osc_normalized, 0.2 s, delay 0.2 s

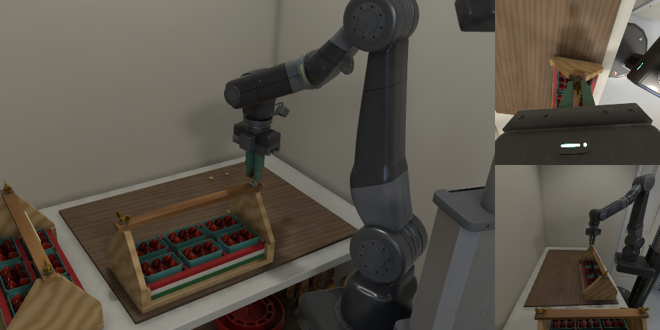R 420 164 225, 0 1 -100, -84 -54 0, 14. Base. Camera -676 552 834, 85 -29 -45, -29 -95 5

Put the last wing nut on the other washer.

[-0.001, -0.003, -0.040, 0.000, 0.000, 0.000, 0.87, 0.000, 0.000, 0.000]
